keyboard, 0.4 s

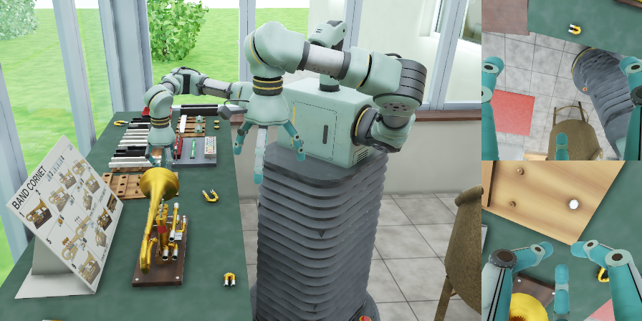R -263 625 1281, 0 100 -1, 100 0 6, 27, tips 0 -21 146, 19 11 146, -18 11 147. L 54 374 798, 0 100 0, -73 0 68, 142, tips 0 82 147, 71 -41 147, -71 -41 147. Base. Camera 735, 0 43 90, 100 0 0

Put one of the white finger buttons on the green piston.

R> a7 f31 w36
